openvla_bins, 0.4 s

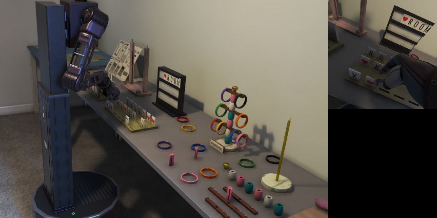R -304 -57 1997, -21 76 61, 90 -10 42, 7, tips 13 26 105, 13 54 105, 5 37 62, -8 34 55, -18 33 50. Base. Camera 738, 6 -94 -35

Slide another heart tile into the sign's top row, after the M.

128 131 129 128 128 128 21 128 128 128 128 128 128 128 128 128 128 128 128 128 128 128 128 128 128
